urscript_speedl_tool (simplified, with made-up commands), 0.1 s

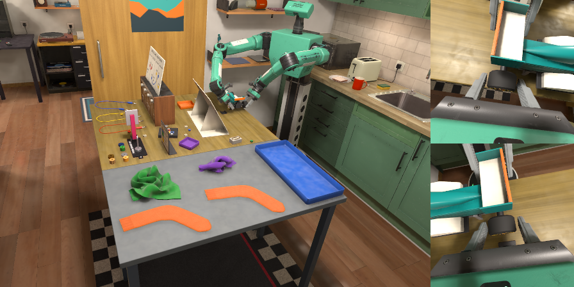R 164 904 2058, 57 79 24, 40 -1 -92, 61. L 277 909 2110, -57 78 -26, -41 1 91, 61. Base. Camera 954, 3 51 86, 100 -6 0

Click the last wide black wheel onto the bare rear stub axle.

right: speedl(in_tool([-0.037, -0.003, -0.072, 0.00, 0.00, 0.00]), a=5)
right: rq_move(113)
left: speedl(in_tool([-0.046, -0.001, -0.091, 0.00, 0.00, 0.00]), a=5)
left: rq_move(113)
set_base([0.000, 0.000, 0.00])
